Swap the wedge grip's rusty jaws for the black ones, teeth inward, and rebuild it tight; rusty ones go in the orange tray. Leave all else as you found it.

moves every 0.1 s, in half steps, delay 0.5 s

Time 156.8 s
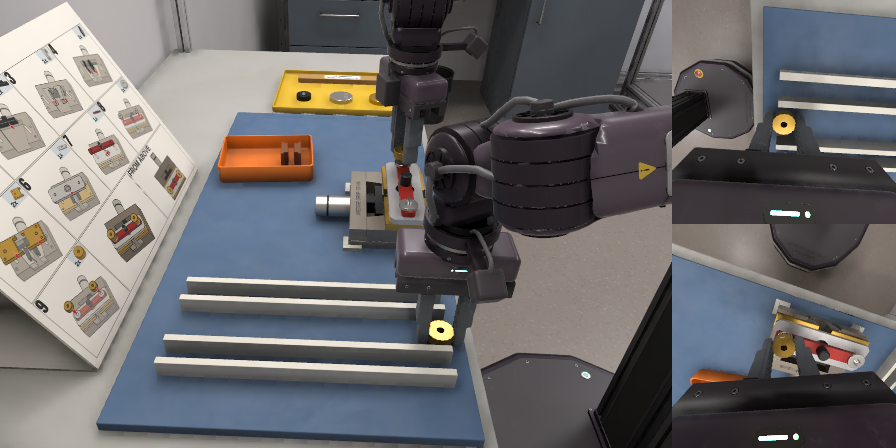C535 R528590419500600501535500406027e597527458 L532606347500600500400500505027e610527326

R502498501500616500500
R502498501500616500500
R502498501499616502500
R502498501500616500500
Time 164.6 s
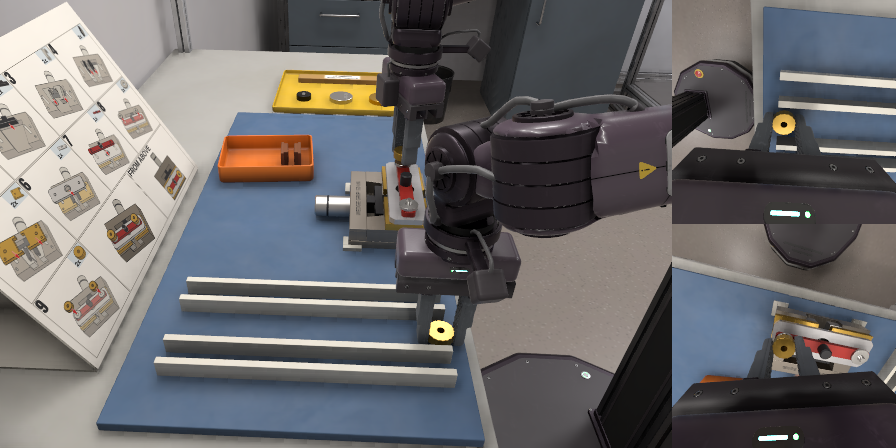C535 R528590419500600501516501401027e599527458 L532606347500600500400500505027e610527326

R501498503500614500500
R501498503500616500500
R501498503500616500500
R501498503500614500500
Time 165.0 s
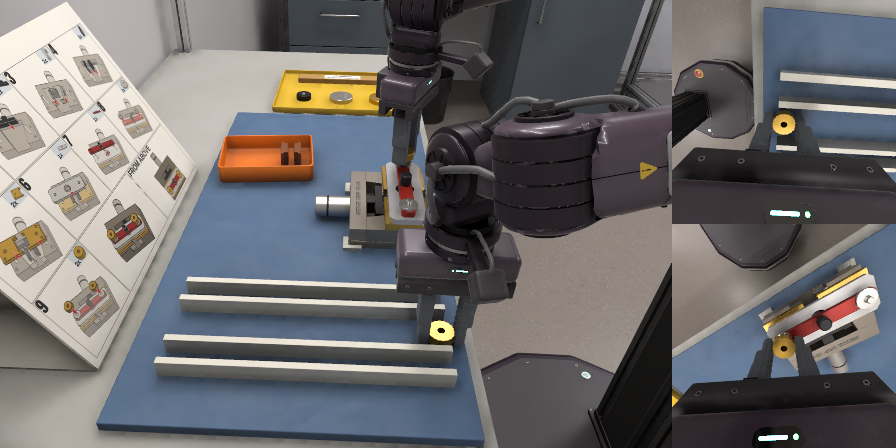C535 R528590419500600500436501423027e606529457 L532606347500600500400500505027e609527326

R501498503500614500500
R501498503500614500500
R501498503500614500500
R501498503500614500500
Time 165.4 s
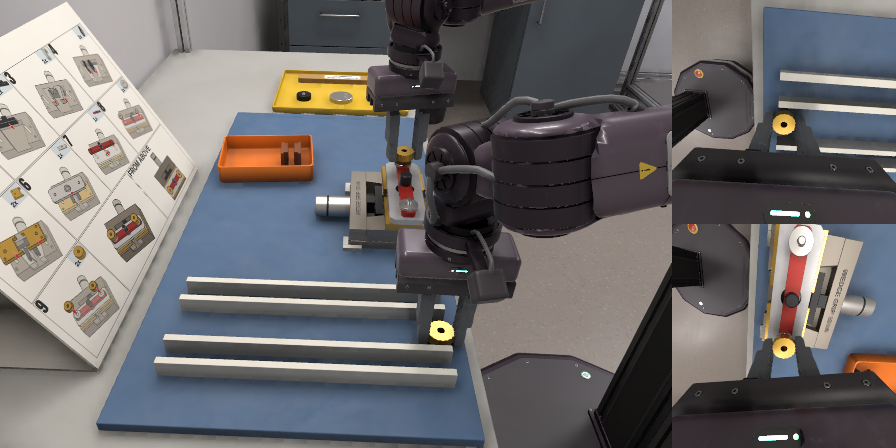C535 R528590419500600500400500502027e609529457 L532606347500600500400500505027e609527326

R501498503500616500500
R501498503500616500500
R501498503500614500500
R501498503500614500500
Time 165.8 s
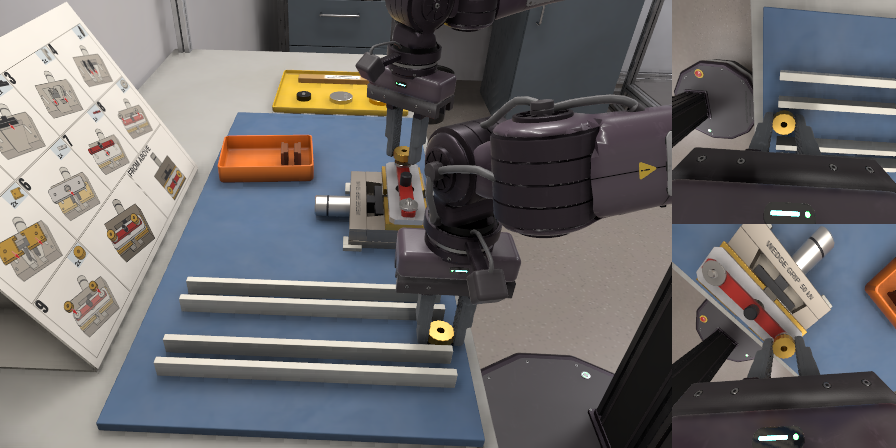C535 R528590419500600500439500579027e610529456 L532606347500600500400500505027e609527326

R501498503500614500500
R501498503500614500500e477494473
R501498503500616500500
R502498501500616500500e482494475
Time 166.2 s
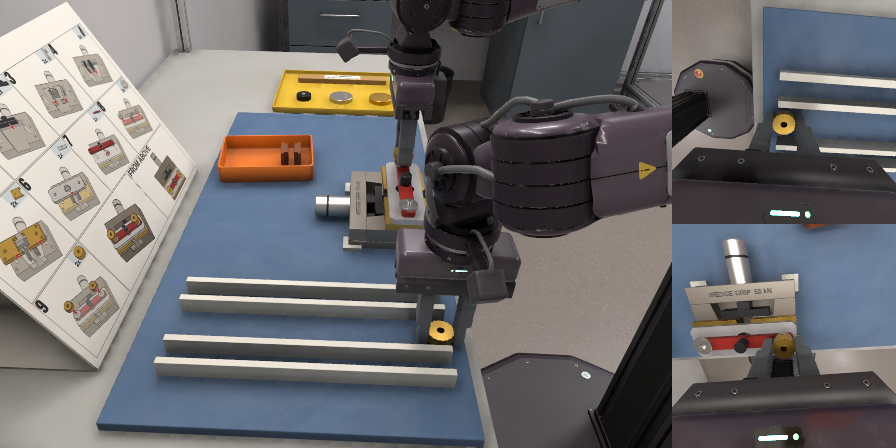C535 R528591419500600500523500597027e609529454 L532606347500600500400500505027e609527326

R502498501500614500500e489496489
R502498501500614500500e493498495
R502498501500614500500e494498498
R501498503500616500500e495498496
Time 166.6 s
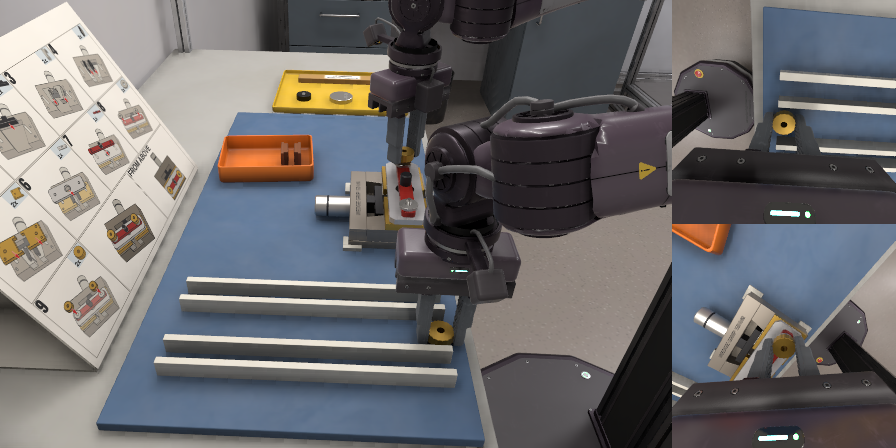C535 R528591419500600500590500543027e606528449 L532606347500600500400500505027e609527326

R501498503500612500500e496498498
R501498503500592500500e497500501
R501498503500566500511e496500500
R501498503500536500500
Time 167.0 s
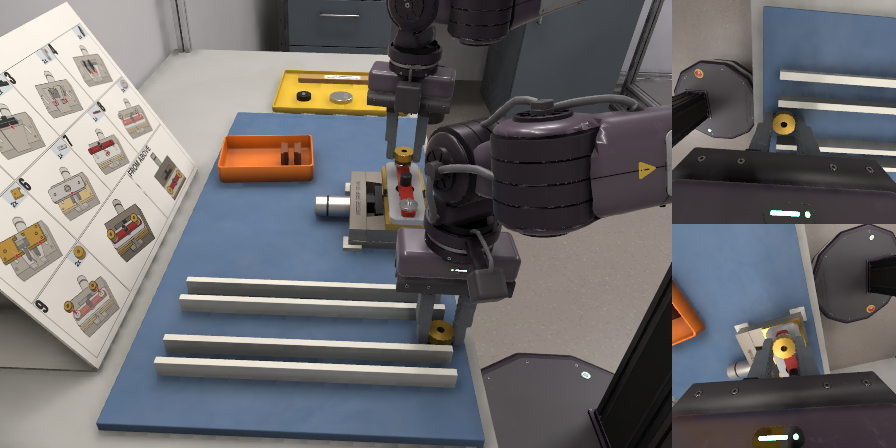C535 R528591419500600500590500457027e605528448 L532606347500600500400500505027e609527326

R501498503500512500500
hold
hold
hold
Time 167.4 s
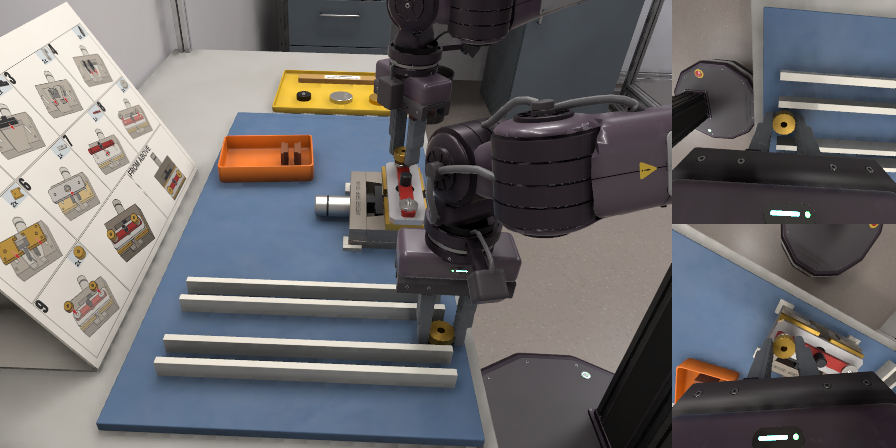C535 R528591419500600500541500409027e605528448 L532606347500600500400500505027e609527326

hold
hold
R502500501500480500500
R502500501500454500500
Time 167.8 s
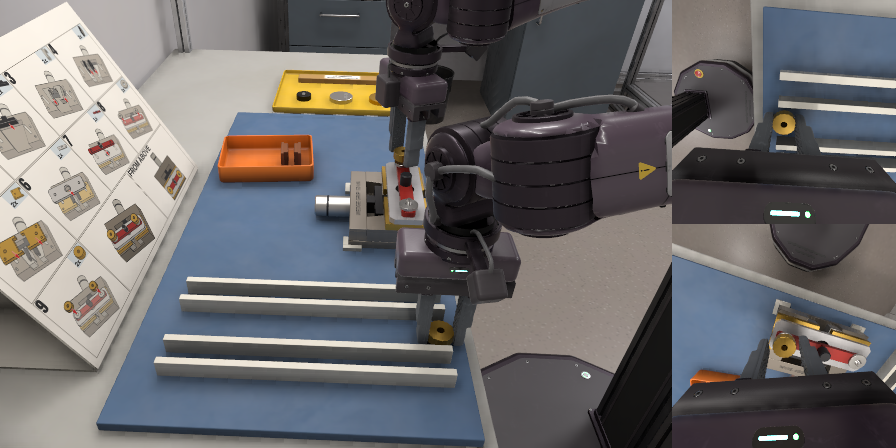C535 R528591419500600500535500407038e604528448 L532606347500600500400500505027e609527326

R502498501500424500500
R502498501500398500500
R503498503498386499500
R503498503498386499500
R503498503500386500500
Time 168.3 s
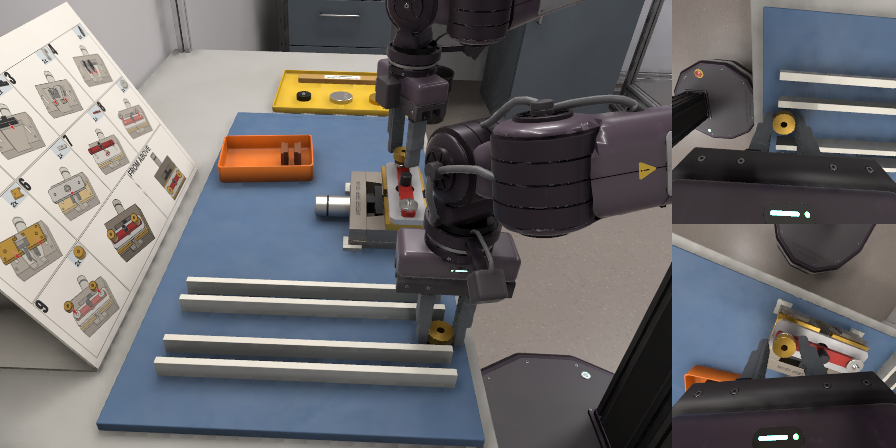C535 R528591419500600501551500414038e605528449 L532606347500600500400500505027e609527326

R504500502500386500500
R502500501498386499500
R502498501498386499500
R501498503498386499500
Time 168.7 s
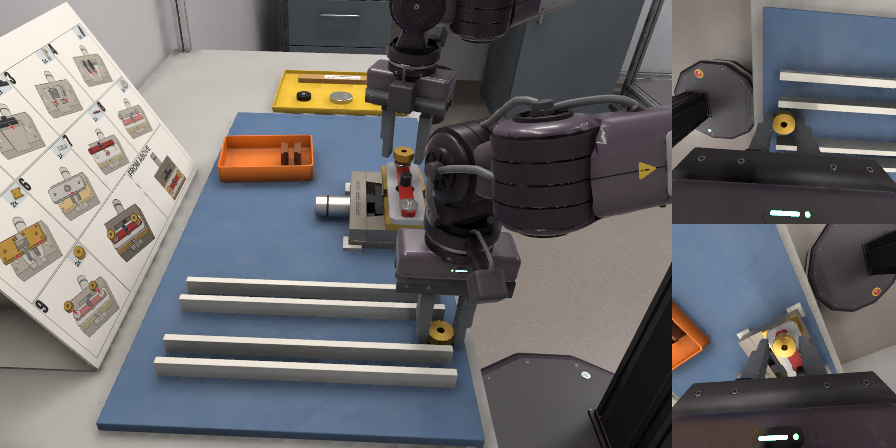C535 R528591419500600501598500480038e608529454 L532606347500600500400500505027e609527326

R502498501498386499500
R502498501500386500500
R503500503500386500500
R502500501500386500500
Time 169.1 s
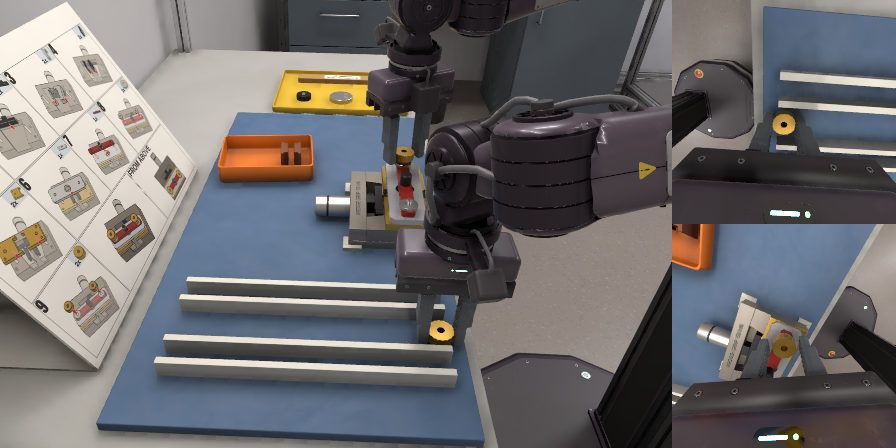C535 R528591419500600501583499555038e609529456 L532606347500600500400500505027e609527326

R502498501498386499500
R501498503498386499500
R502500501500386500500
R504500502500386500500e470496500
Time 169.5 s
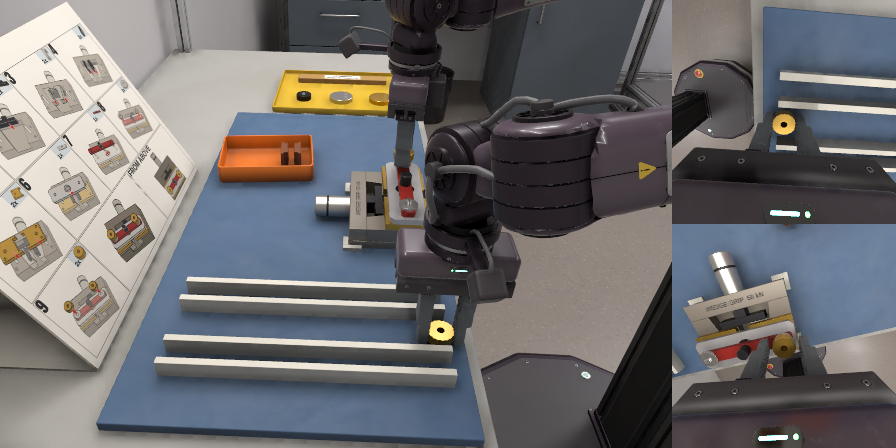C535 R528591419500600501498499600038e610529457 L532606347500600500400500505027e609527326

R504498502500384500500
R502498501500386500500
R501498503500386500500
R501498503501386498500
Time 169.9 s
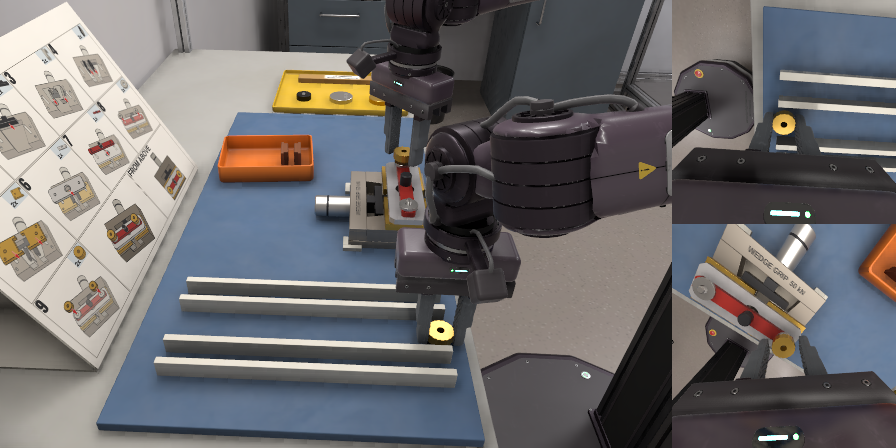C535 R528591419500600500421500561038e607529457 L532606347500600500400500505027e609527326

R502500501499386497500e472492504
R502500501498386499500e491496501
R504498502500386500500e498500499
R504498502500386500500e496500498
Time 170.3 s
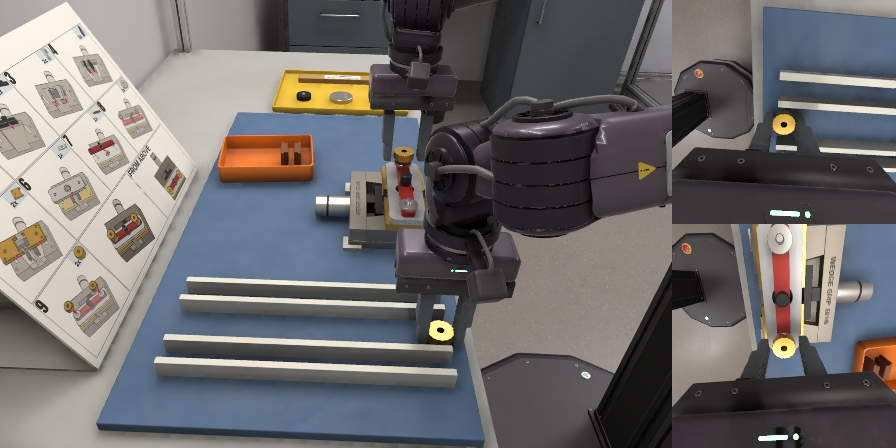C535 R528591419500600501401500488038e602528458 L532606347500600500400500505027e610527326

R502498501500384500500e496498498
R502498501500384500500e498500499
R502498501500386500500e497498501
R501498503500386500500e495498502
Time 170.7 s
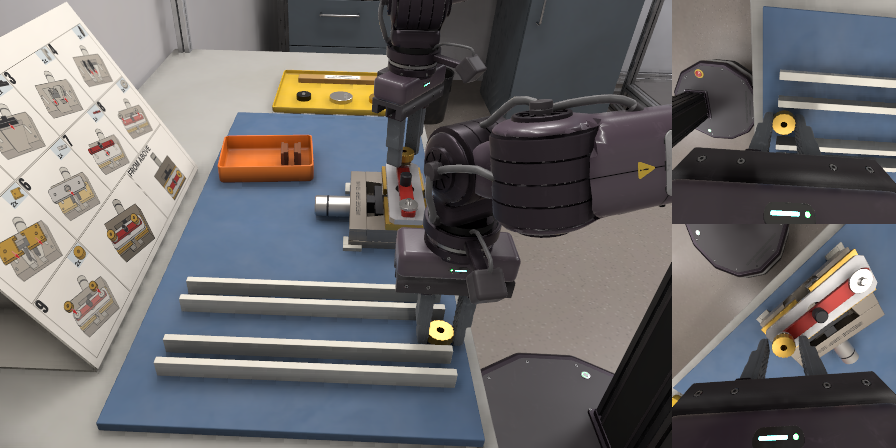C535 R528591419500600501457501410038e597527459 L532606347500600500400500505027e610527326

R501498503498388499500e484496506
R504500502498412499500e484496506
R504500502500444500462
R502498501500472500500
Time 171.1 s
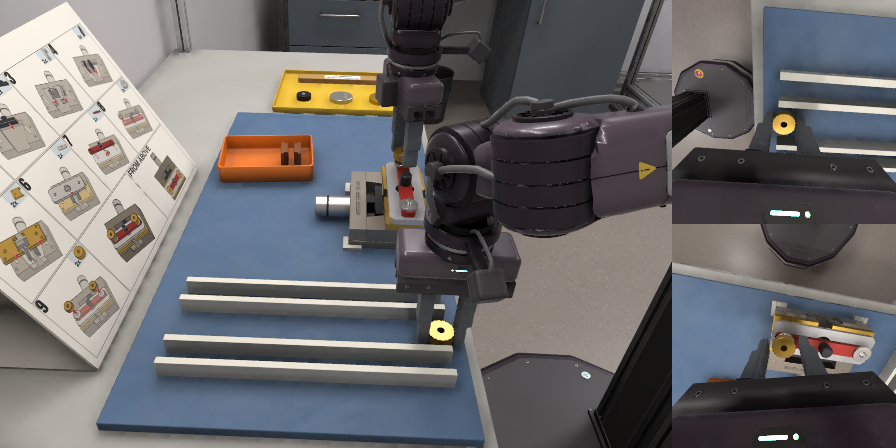C535 R528591419500600501543501410038e597527459 L532606347500600500400500505027e610527326

R501498503
hold
hold
hold
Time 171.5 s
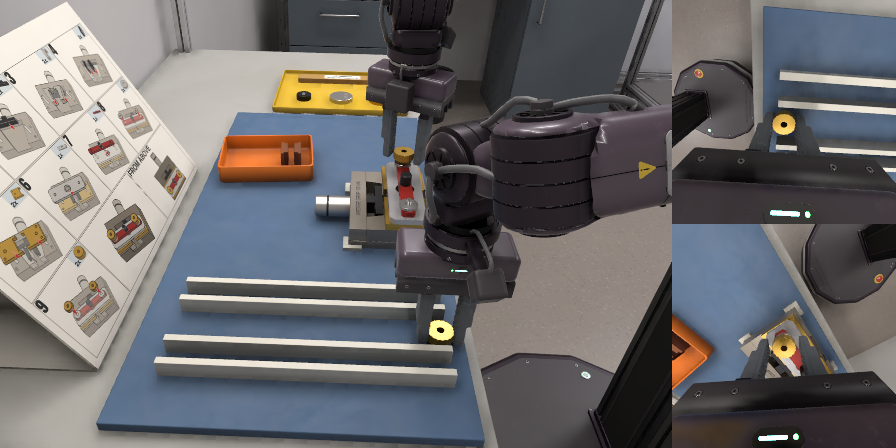C535 R528591419500600500590500456038e595526461 L532606347500600500400500505027e609527326

R501498503500502500500
R501498503500516500500
R501498503500536500500
R502498501500570500500
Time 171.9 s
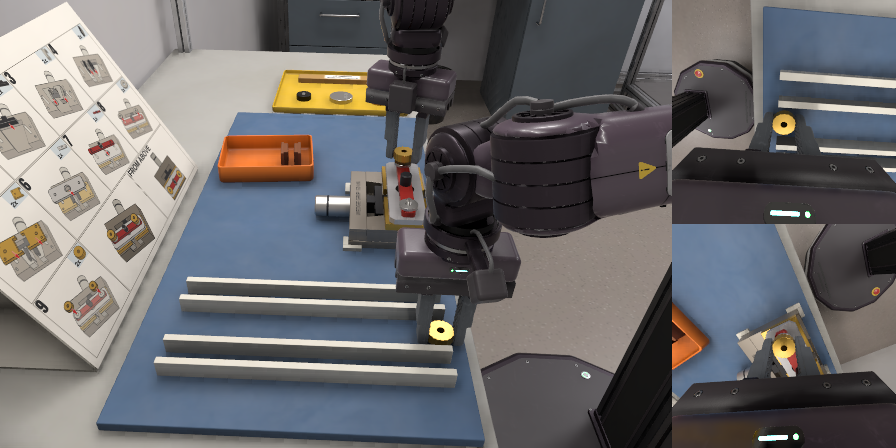C535 R528591419500600500591500459027e594526461 L532606347500600500400500505027e610526326

R502498501500600500500e538510488
R502498501500612500500
R501498503500614500500
R501498503500616500500
R501498503500616500500
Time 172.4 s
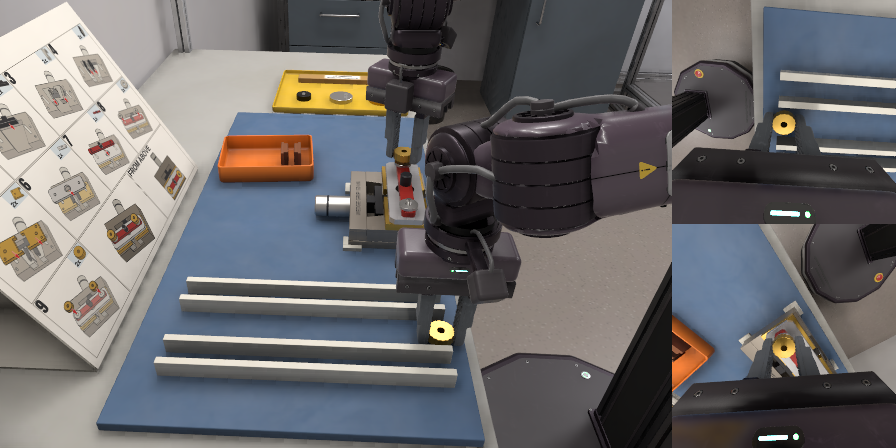C535 R528591419500600500581500441027e595526460 L532606347500600500400500505027e610527326

R501498503500614500500
R501498503500614500500
R501498503500614500500
R501498503500614500500
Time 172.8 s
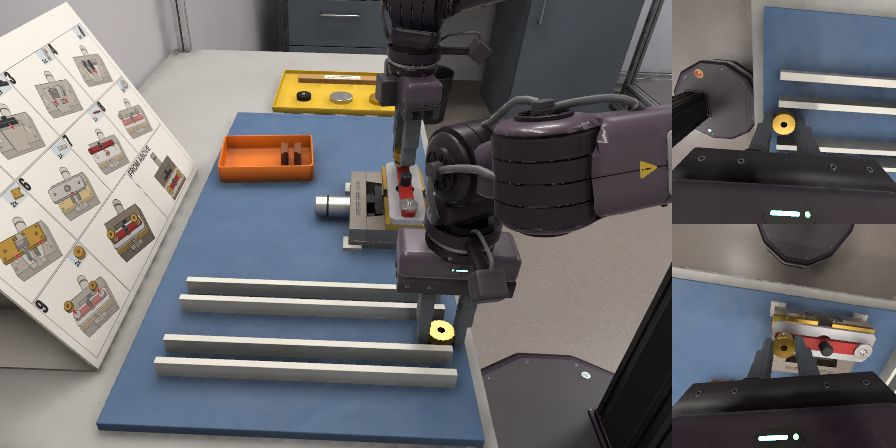C535 R528591419500600500496500400027e605528457 L532606347500600500400500505027e609526326

R501498503500614500500
R501498503500614500500
R501498503500616500500
R501498503500616500500
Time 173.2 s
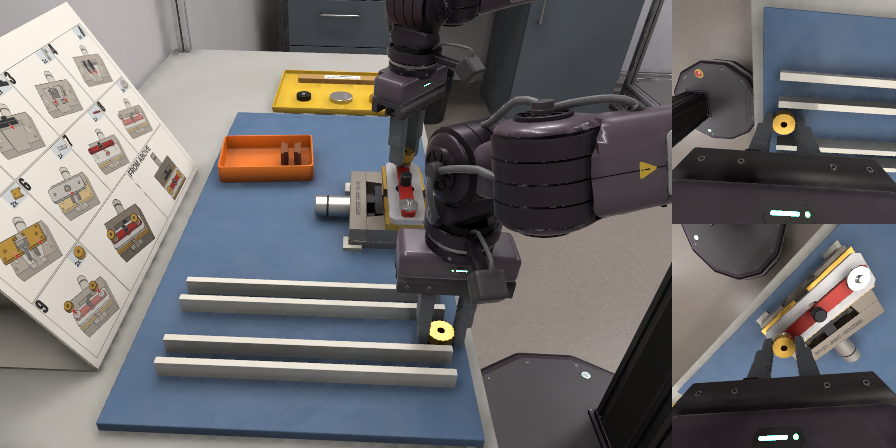C535 R528591419500600500420500440027e609529457 L532606347500600500400500505027e609526326

R501498503500614500500
R501498503500614500500
R501498503500614500500
R501498503500614500500
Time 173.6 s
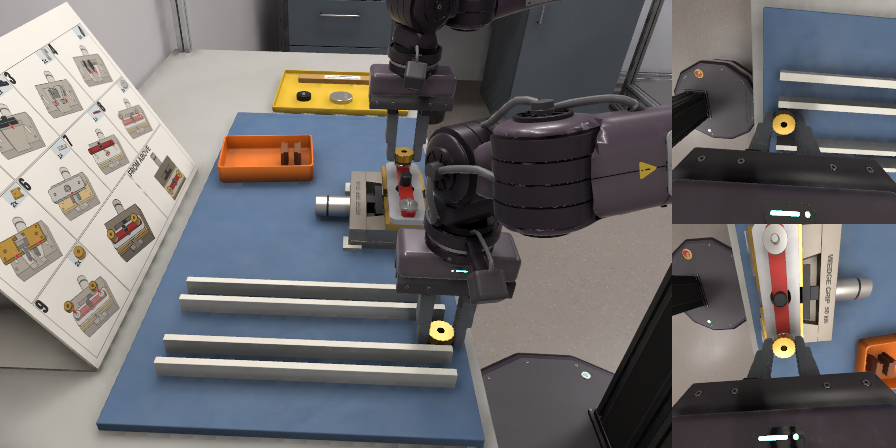C535 R528591419500600500403500525027e611529457 L532606347500600500400500505027e609526326

R501498503500614500500
R501498503500616500500e478496471
R501498503500616500500
R501498503500614500500
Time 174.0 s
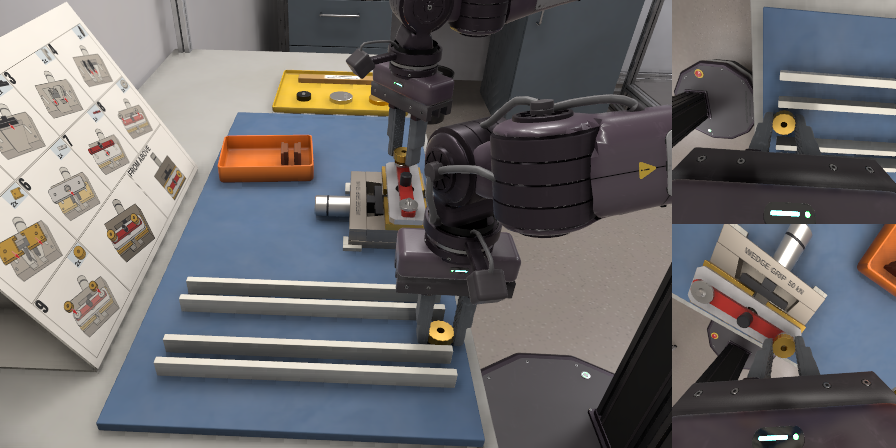C535 R528591419500600500459500591027e610529455 L532606347500600500400500505027e609526326

R501498503500614500500e488496482
R501500503500614500500e496498494
R501498503500614500500e497500497
R501500503500616500500e498500499
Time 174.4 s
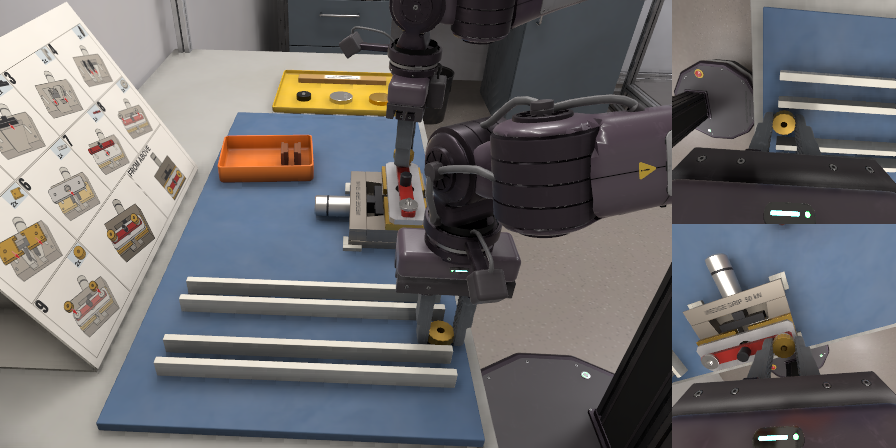C535 R528591419500600500545500589027e606528450 L532606347500600500400500505027e609527326

R501500503499616502500e499500497
R501500503499610502500e499500497
R501500503500584500500
R501500503500552500500e496498498
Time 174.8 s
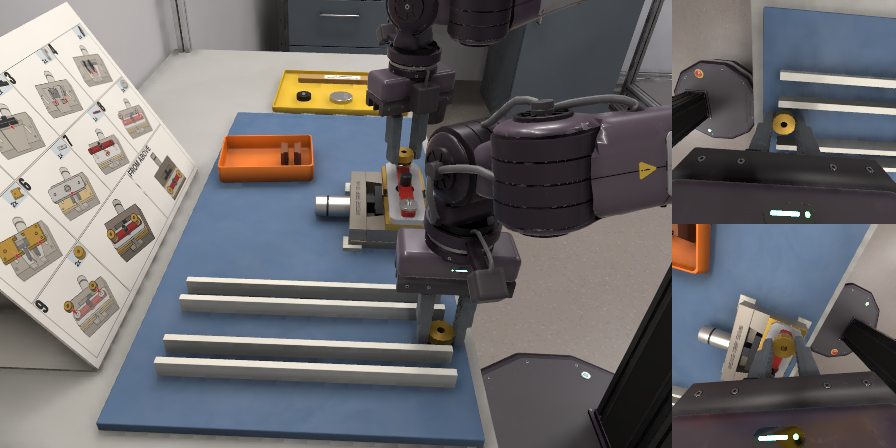C535 R528591419500600500595500532027e605528448 L532606347500600500400500505027e609527326

R502498501500526500500
R501498503
hold
R501498503499504502500
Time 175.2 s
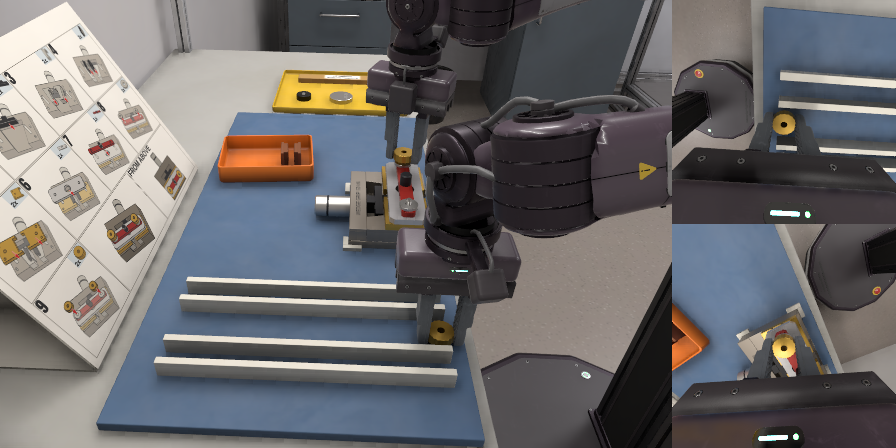C535 R528591419500600500585500448028e605528448 L532606347500600500400500505027e609527326

hold
hold
R501498503502504501514
hold
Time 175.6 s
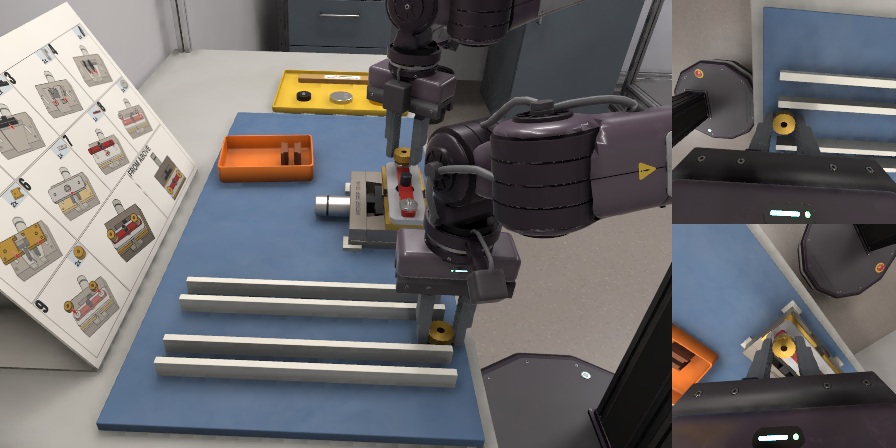C535 R528591419501600500580500440028e605528448 L532606347500600500400500505027e609527326

R501498503500502500500
hold
hold
R502500501
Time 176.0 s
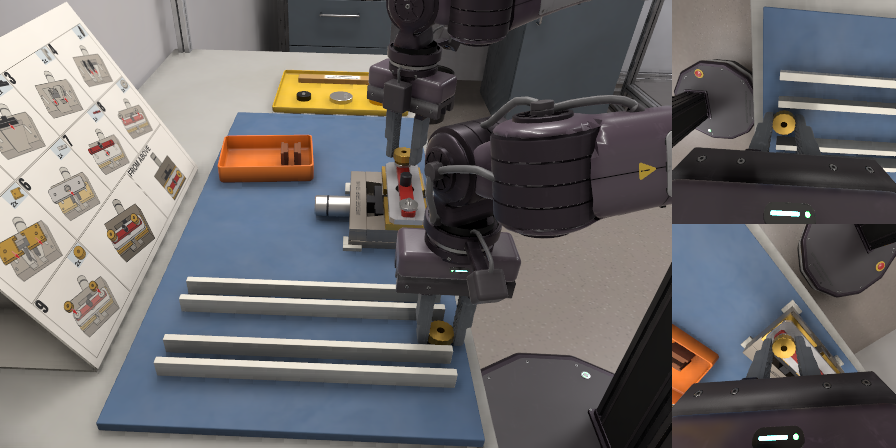C535 R528591419500600500579500439028e605528448 L532606347500600500400500505027e609527326

R502496501 L501494503
R502480501 L501480503
R503464503 L503468503500494500500
R503460514 L502466510500468500500
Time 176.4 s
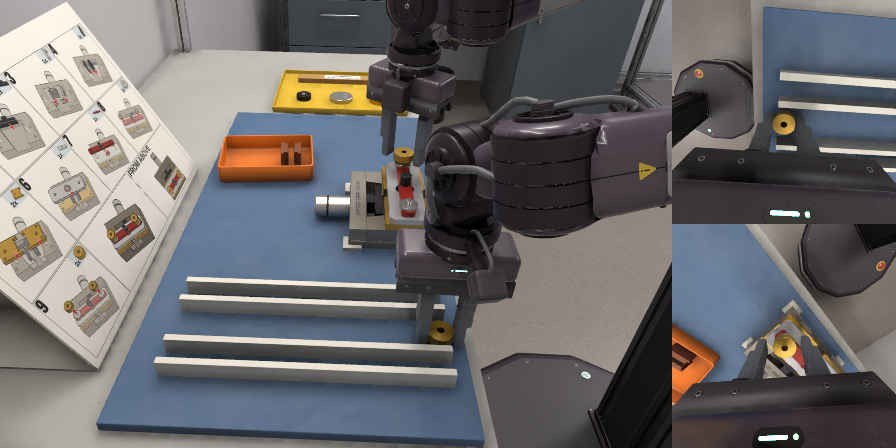C535 R528591420500600500579500438042e605528448 L532606347500600500400500505027e609527326

R501466529 L500468520500438500500
R496478557 L499470528500414500500
R492490579 L498474532500398500500
R495500578500498500500 L497478533500392500500
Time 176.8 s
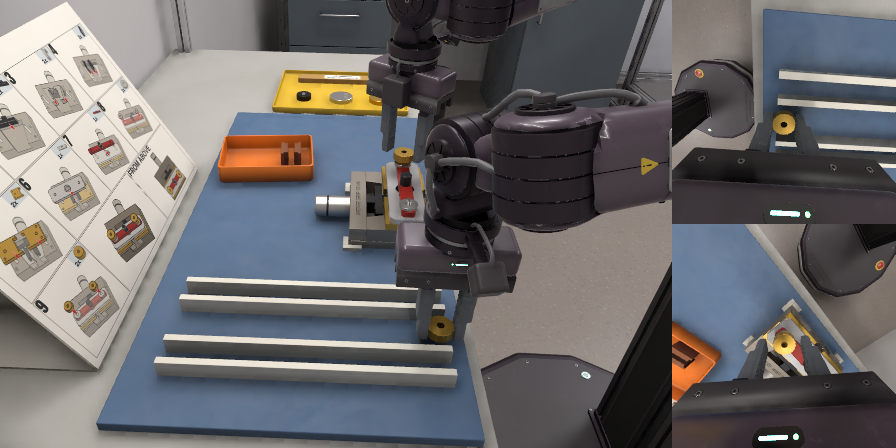C535 R528587419500600500579500438042e603528452 L532603347500600500400500503027e610527329

R497504564500492500500 L498480536500392500500
R497502542500472500500 L497484538500394500500
R499500523500448500500 L495484537500394500500
R499500517502422501500 L495484537500392500500
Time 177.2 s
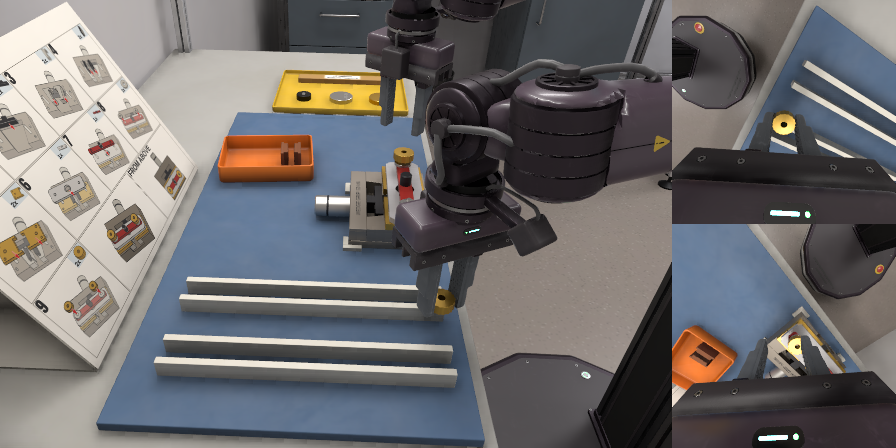C535 R527582428500600500579500438042e602528459 L531597351500600501412500453027e614529339

R499500517502402501500 L497486538500392500500
R500500520500392500500 L497486538499392502500
R500500520498388499500 L497484538500392500500
R500500520500388500500 L497484538502392501500
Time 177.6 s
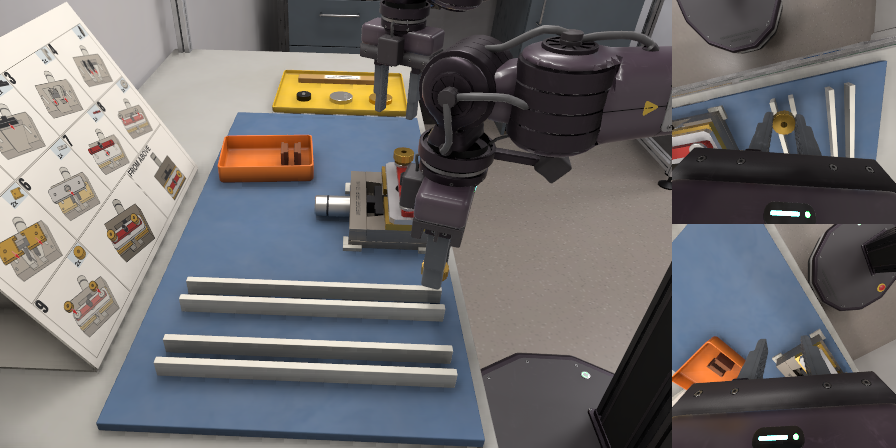C535 R526582441500600500590500457042e606529463 L530593361500600500487500401027e618530346

R499500519500388500500 L496486540500390500500
R500502520500390500500 L495486537500390500500
R500500520500388500500 L495486537500392500500
R499500519500388500500 L497486538500392500500
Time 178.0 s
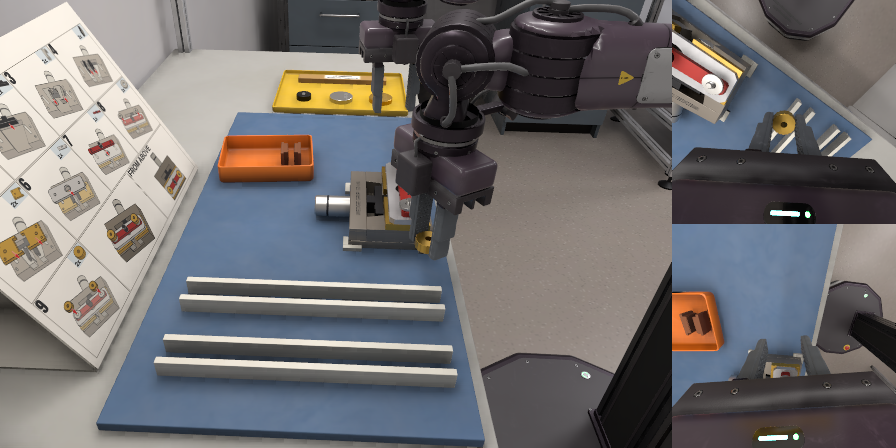C535 R526583445501600500593499536042e612530463 L529590369500600500565500424027e617530346

R500500520500388500500 L498486536500392500500
R500500520500388500500 L496486535500394500500
R500500520500390500500 L495488537500398500500
R499500517500388500500 L498494536500414500500
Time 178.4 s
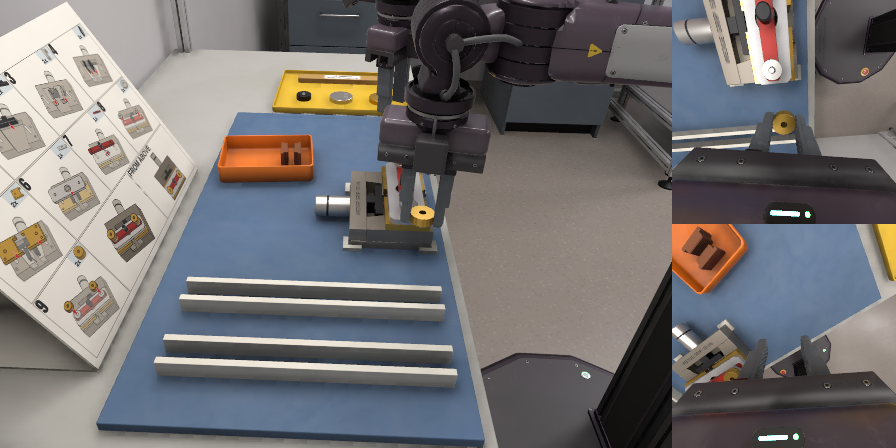C535 R525583449500600501543499590042e614530462 L528587377500600500599500489027e614530346

R499500517500390500500 L498502532500436500500
R500500520500398500500 L499512523500460500500
R501500518500408500500 L501518513500480500500
R500500515500434500500 L503512503
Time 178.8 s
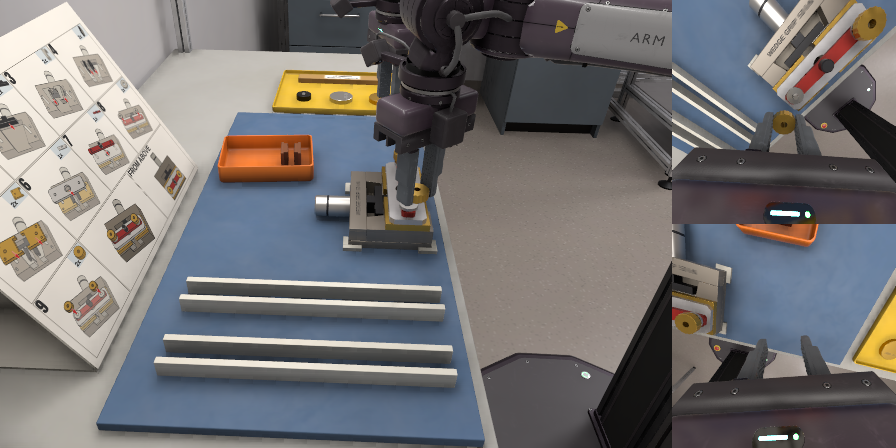C535 R525583454500600500449500586042e615530459 L527584386500600500569500572027e604529348

R500500515500460500500 L503504499
R501498509500482500500 L501500498501500503500
hold
R503498499500500500500 L503496499500500500500
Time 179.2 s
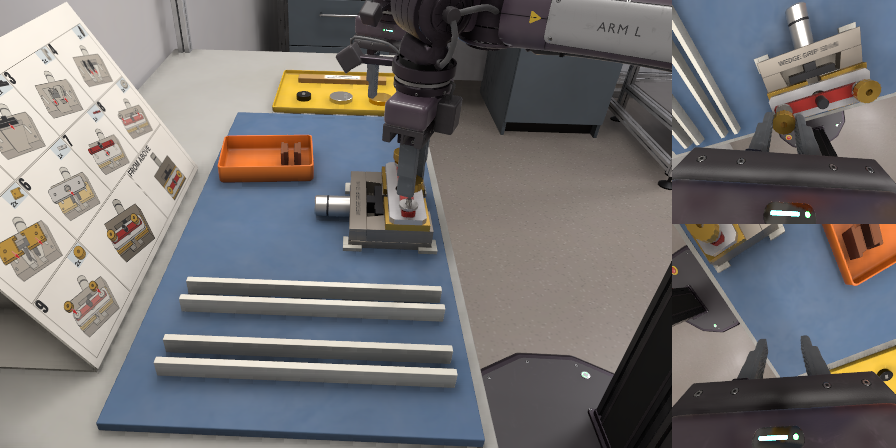C535 R525584459500600500403500524042e613530458 L527587392500600500540500592027e601529354

hold
L501498498
hold
hold
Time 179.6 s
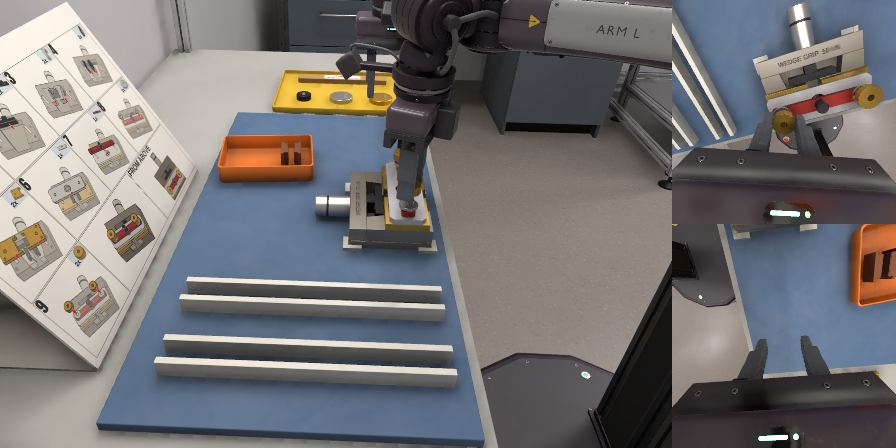C535 R524584461500600500400500505042e612530457 L527588392499600500540500592027e602529355

L503498497
R502498496
hold
hold
hold
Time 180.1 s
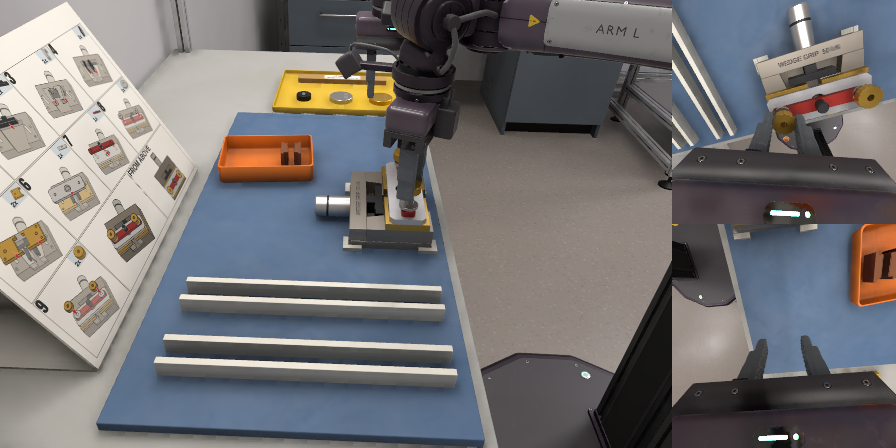C535 R524584461500600500400500505042e612530457 L527588392500600500540500592027e601529354

L502504496
L502508496
L503510499
L503510499500502500500
L501506498500520500500
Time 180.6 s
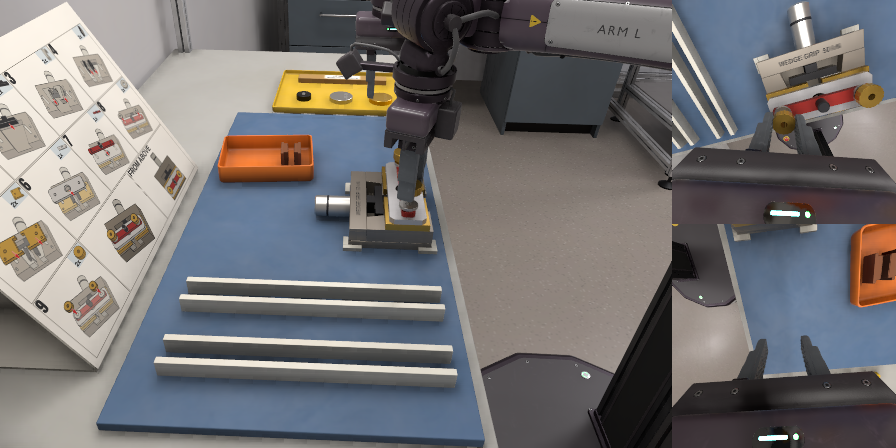C535 R524584460500600500400500505042e612530457 L527588391500600500540500592027e601529354

R503500499 L501502498500546500500
L501502498500578500500
L501502498500604500500
L501502498500616500500
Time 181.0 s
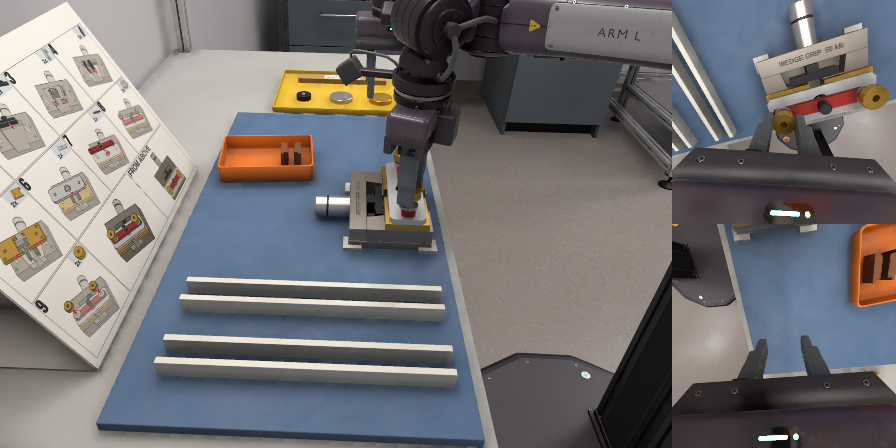C535 R524584460500600500400500505042e612530457 L527590391500600500540500592027e602529356

L501502498500618500500
L501502498499616502500
L501502498499616502500
L501502498500618500500
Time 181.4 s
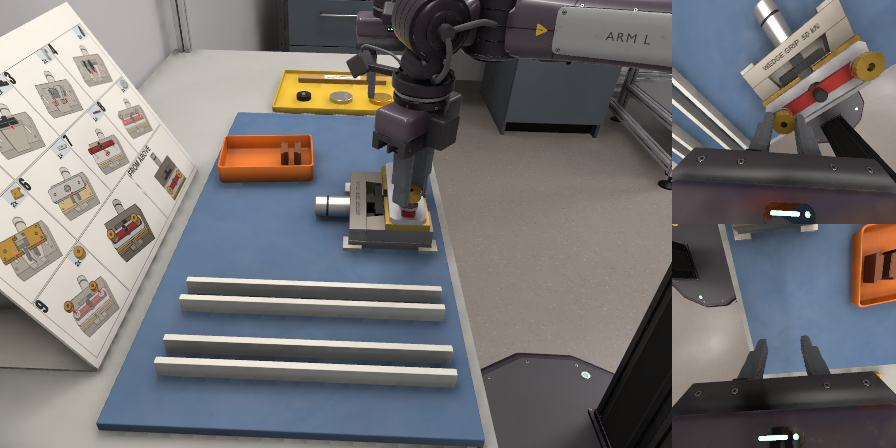C535 R525584460500600500400500505042e612530457 L527590391500600500582500557027e604529353

L501502498500618500500
L501502498499616502500
L501502498499616502500
L501502498500618500500
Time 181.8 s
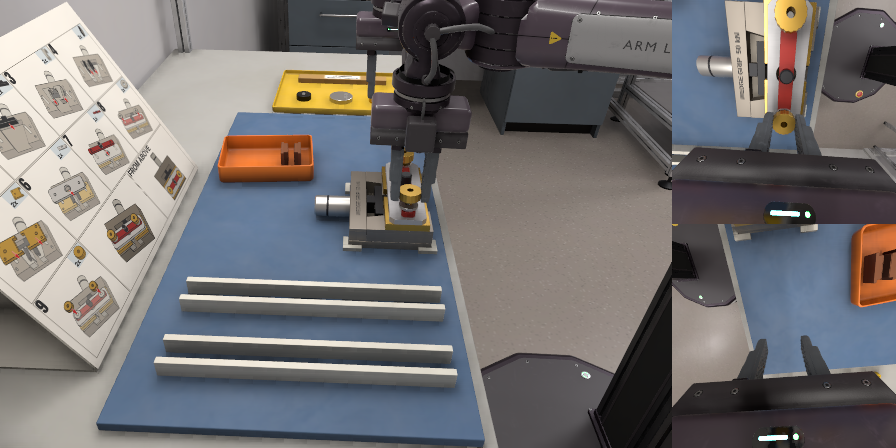C535 R524584460500600500400500505042e612530457 L527590391500600500598500482027e606530351

L501502498500618500500
L501502498499616502500e481498499
L501502498499616502500
L501502498500616500500
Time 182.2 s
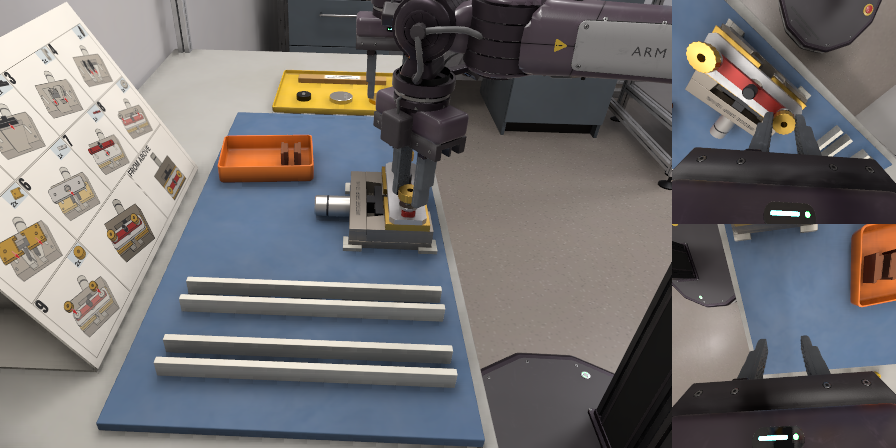C535 R524584460500600500400500505042e612530457 L527590391500600500548500412027e608530350

L501502498500618500500
L501502498499618502500
L501502498499616502500
L501502498500616500500
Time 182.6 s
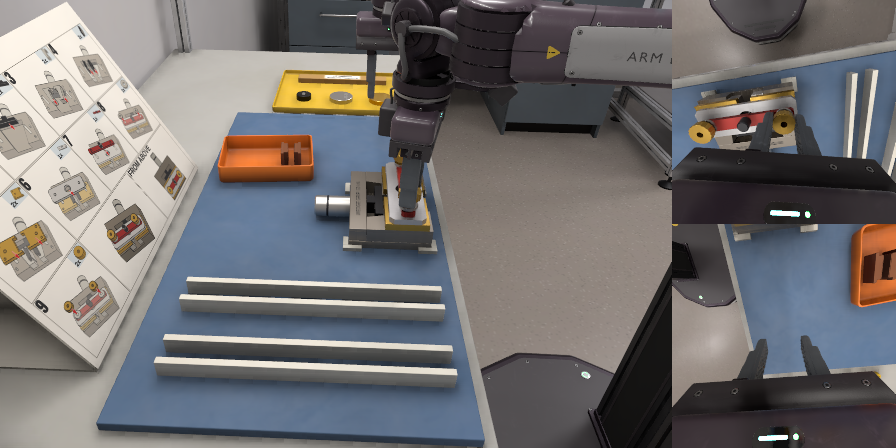C535 R524584460500600500400500505042e612530457 L527590391500600500451500413027e605529350

L501500498500618500500
L501500498499618502500e478494491
L501500498499616502500e494498493
R503498499 L501500498500616500500e495500496
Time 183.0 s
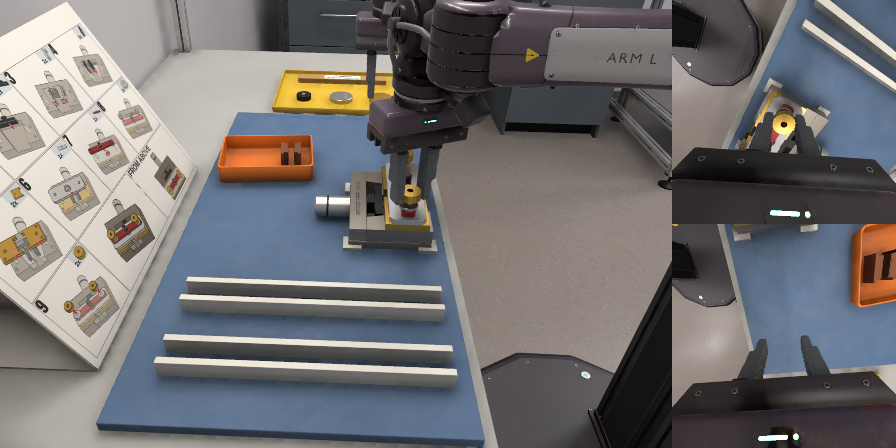C535 R524584460500600500400500505042e612530457 L527590391500600500404500473027e601529350

L501500498500616500500e495498496
L501500498500616500500e498500495
L501498498500616500500e500502500
L501498498500616500500e498500499
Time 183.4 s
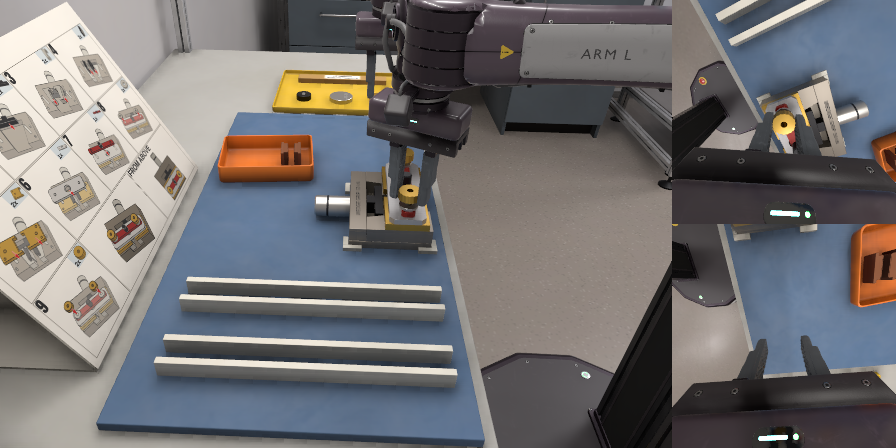C535 R524584460500600500400500505042e612530457 L527590391500600500418500558027e596528350

L501496498500616500500e497500501
L501496498500616500500e495500502
L501494498500612500500e490498502
L501492498500588500500
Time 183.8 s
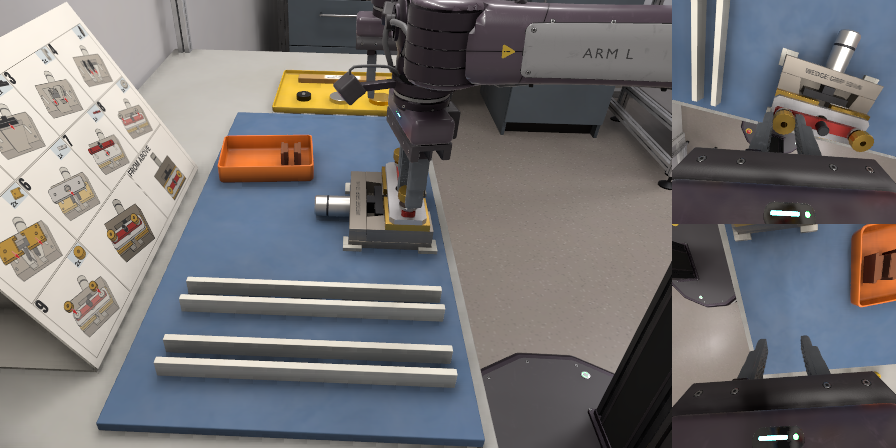C535 R524584460500600500400500505042e612529457 L527590391500600500505500600027e596528350

L501492498500560500500e486498503
L501492498500530500500
hold
L501492498500502500500
